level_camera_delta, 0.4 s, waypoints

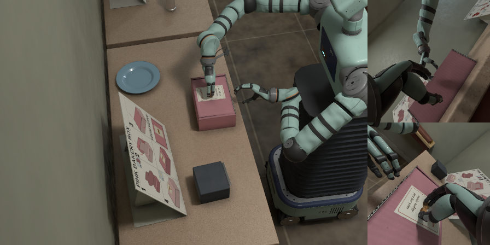R 36 1404 1244, 0 100 -4, -5 -4 -100, 24, tips 12 21 104, 17 58 105, 3 58 105. L 158 1433 1232, -84 54 -3, 53 82 -21, 53, tips 13 -7 104, 18 -73 105, 3 -71 106. Base. Camera 1496, -4 79 61, 100 6 0

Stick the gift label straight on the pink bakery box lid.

R518493502500500500500t500500500i500500500m500500500 L496466442500493510508t500504500i500497500m500495500 B500500500
